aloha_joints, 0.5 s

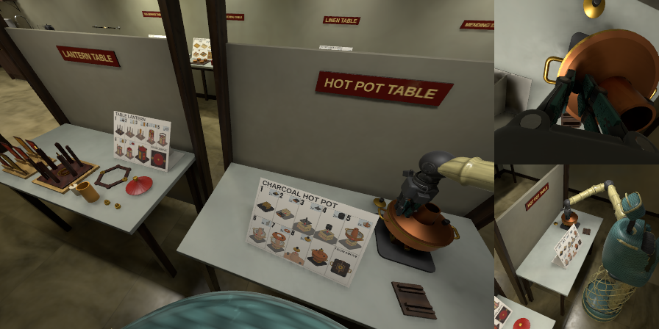R joints 114 58 47 102 -85 -69 41, 725 -433 181, -1 -7 -100, -6 -100 7, 16. Torso joints 756. Base. Camera 131 22 811, 71 22 -67, 29 -96 0
[1.993, 1.019, 0.819, 1.772, -1.477, -1.202, 0.716, 0.15, 0.756, 0.000, 0.000, 0.000]

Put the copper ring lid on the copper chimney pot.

[1.989, 1.013, 0.813, 1.771, -1.484, -1.197, 0.723, 0.00, 0.756, 0.000, 0.000, 0.000]
